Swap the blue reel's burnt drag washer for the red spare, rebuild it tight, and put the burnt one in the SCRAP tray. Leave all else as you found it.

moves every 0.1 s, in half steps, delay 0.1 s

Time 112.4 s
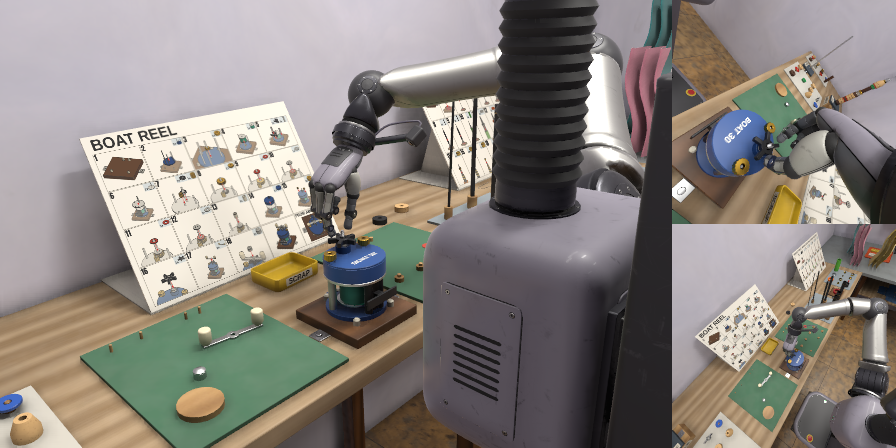C521 R499575446501600501426501433013t512522605i513557605m505537562r491534555e584523447

R504498498498614501500e565504469
R504498498499614503500e549504473
R501498497501612502500e529490474
R500496496501610502500e510480479
R500496496500612500500e489472488
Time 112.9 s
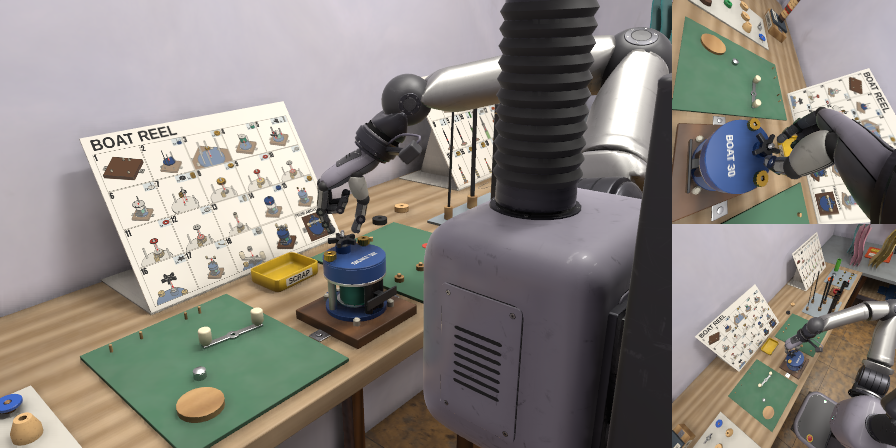C521 R500575446501600500401501512013t512522605i513557605m505537562r491534555e596522441

R501498497500614500500e470470499
R502498499501616502500e448470508
R501498497501616502500e429472515
R500498496501616502500e412474520
R499500494501610502500e403470511
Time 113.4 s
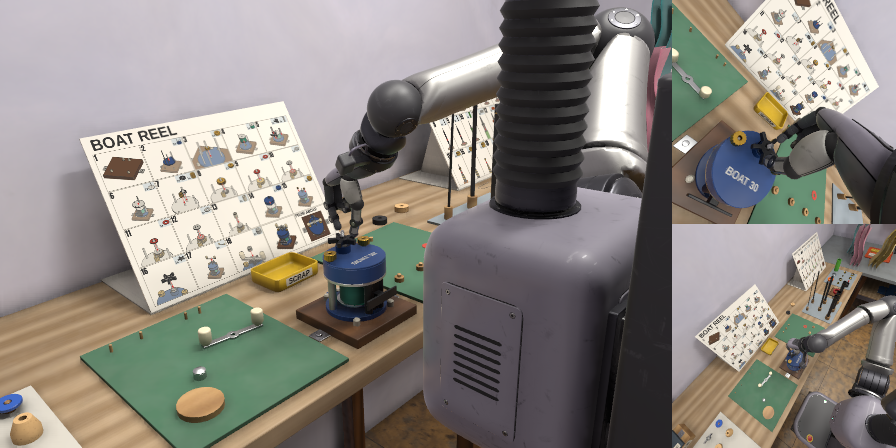C521 R501574445501600500444501583013t512522605i513557605m505537562r491534555e589516440

R498506496503580501500
R498514496
R499518498500514500500
R499518498500500500500
R500514500500464500500
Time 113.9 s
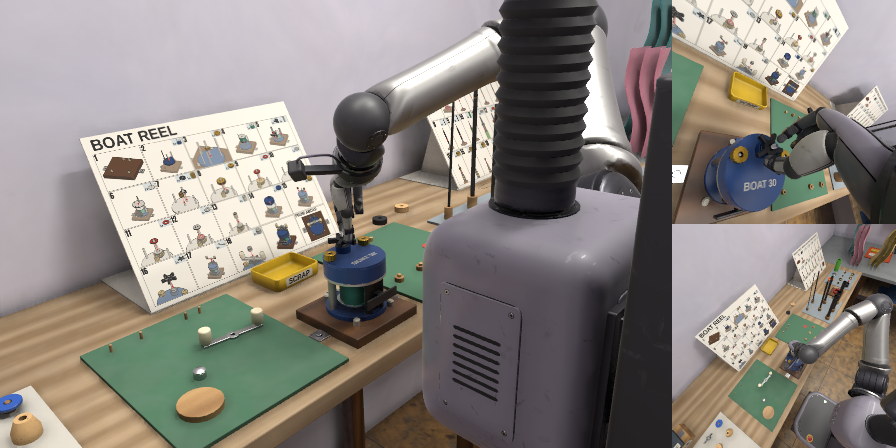C521 R501577445500600500485500599013t512522605i513557605m505537562r491534555e575511441

R498506501500426500500e572556522
R499500503498396501500
R497500504500384500500
R495500503501382502500
R494498501501382502500
